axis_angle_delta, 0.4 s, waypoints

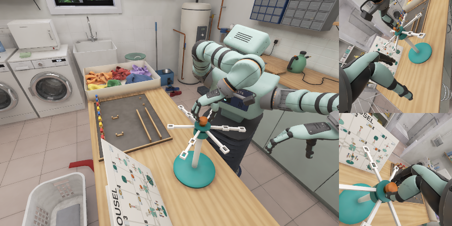R 525 42 297, 0 -1 -100, 60 -80 1, 26, tips 12 19 105, 18 57 106, 3 57 105. L 503 295 308, 1 1 -100, -47 88 0, 81, tips 13 10 103, 18 -89 104, 3 -90 105. Base. Camera 935 231 647, -61 -51 -60, -66 75 2

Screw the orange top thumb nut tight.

right position: 0.0 0.1 -0.1; rotation: 0.01 0.01 1.00 42.6; gripper: 3.6; thumb: 0.0 -0.5 0.0; index: 0.0 0.6 -0.1; middle: 0.0 0.6 0.0
left position: 0.0 0.0 0.0; rotation: 0.99 0.11 0.07 0.1; thumb: 0.0 0.0 0.0
base: 0.0 0.0 0.0
